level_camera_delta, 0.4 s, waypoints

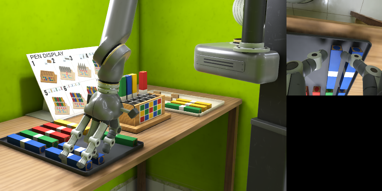R -123 387 925, -14 99 3, -52 -5 -85, 28, tips 0 -27 176, 30 120 161, 0 24 178, -30 123 159. Base. Camera 433, 0 24 97, 100 0 0

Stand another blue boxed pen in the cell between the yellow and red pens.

R504505505500500500504t500498500i500505495m500502501r500502498
